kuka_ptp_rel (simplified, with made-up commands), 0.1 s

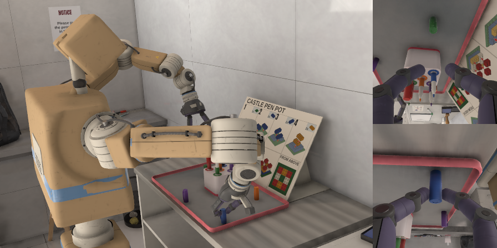R joints 107 56 -123 115 -39 18 -30, 354 -210 845, -1 57 -82, -100 -1 0, 12, tips 0 -14 146, 0 15 146. L joints 124 24 -127 87 -40 35 -5, 482 141 957, 7 -40 -91, 98 18 0, 25, tips 0 21 146, 0 -20 147. Torso joints 433. Base. Camera -198 -1173 1439, 41 87 -27, 89 -44 -7

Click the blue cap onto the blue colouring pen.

R: GRIP(0.0)
L: GRIP(25.2)
